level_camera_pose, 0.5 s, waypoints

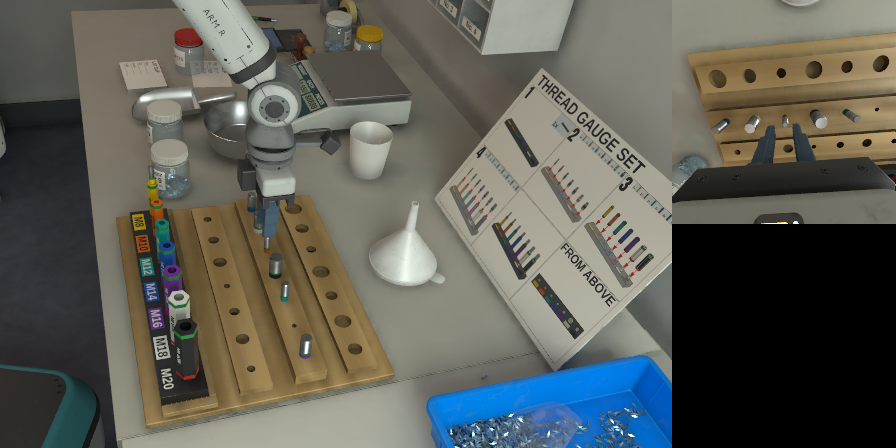R -36 694 838, -1 100 0, 31 0 -95, 24. Base. Camera 782, 7 63 77, 99 -10 0
R491674460499600500531500405024 B500500500

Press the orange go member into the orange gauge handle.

R492675459500600500531500405024
